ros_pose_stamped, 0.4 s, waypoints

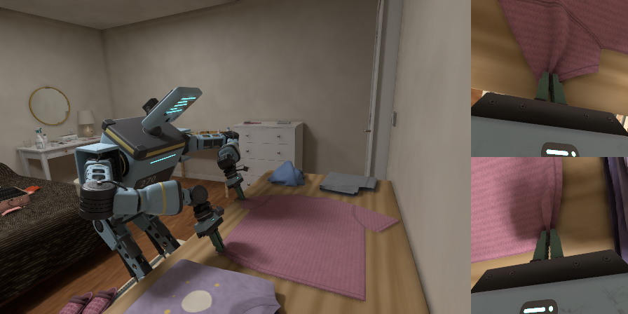R 586 -202 797, 43 1 -90, 3 -100 0, 6. L 461 250 797, 43 1 -91, 3 -100 0, 6. Base. Camera 1028 -914 1333, -44 87 -24, 89 45 -4
right_pose: {position: {x: 0.5860, y: -0.2018, z: 0.7974}, orientation: {x: -0.975, y: -0.013, z: -0.220, w: 0.004}}
right_gripper: {position: 0.0057}
left_pose: {position: {x: 0.4610, y: 0.2502, z: 0.7974}, orientation: {x: -0.976, y: -0.015, z: -0.218, w: 0.002}}
left_gripper: {position: 0.0059}
base: {forward: 0.0000, left: 0.0000, turn_left: 0.000}

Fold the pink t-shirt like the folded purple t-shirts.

right_pose: {position: {x: 0.5894, y: -0.2007, z: 0.8049}, orientation: {x: -0.976, y: -0.016, z: -0.217, w: 0.005}}
right_gripper: {position: 0.0006}
left_pose: {position: {x: 0.4694, y: 0.2504, z: 0.8150}, orientation: {x: -0.976, y: -0.015, z: -0.218, w: 0.004}}
left_gripper: {position: 0.0072}
base: {forward: 0.0002, left: -0.0001, turn_left: 0.000}
